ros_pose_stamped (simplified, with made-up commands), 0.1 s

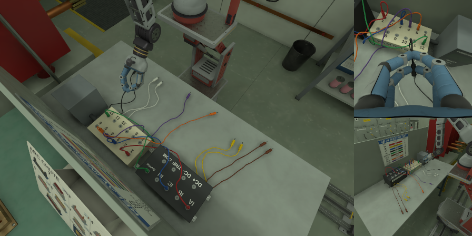R 626 37 182, 70 6 -72, 27 -95 19, 0, tips 18 -6 145, 18 3 146, -18 11 144, -18 -9 144. Base. Camera 862 500 830, -36 -28 -89, -64 77 1
pose: {position: {x: 0.6257, y: 0.0366, z: 0.1822}, orientation: {x: 0.912, y: 0.161, z: 0.375, w: 0.036}}
gripper: {position: 0.0000}
thumb: {thumb_x: 0.0183, thumb_y: -0.0058, thumb_z: 0.1452}
index: {index_x: 0.0184, index_y: 0.0034, index_z: 0.1457}
middle: {middle_x: -0.0184, middle_y: 0.0113, middle_z: 0.1445}
ring: {ring_x: -0.0184, ring_y: -0.0095, ring_z: 0.1444}
base: {forward: 0.0000, left: 0.0000, turn_left: 0.000}

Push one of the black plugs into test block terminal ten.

pose: {position: {x: 0.6492, y: 0.0524, z: 0.1868}, orientation: {x: 0.879, y: 0.142, z: 0.454, w: 0.037}}
thumb: {thumb_x: 0.0183, thumb_y: 0.0267, thumb_z: 0.1221}
index: {index_x: 0.0184, index_y: -0.0414, index_z: 0.1071}
middle: {middle_x: -0.0184, middle_y: -0.0314, middle_z: 0.1134}
ring: {ring_x: -0.0184, ring_y: 0.0332, ring_z: 0.1124}
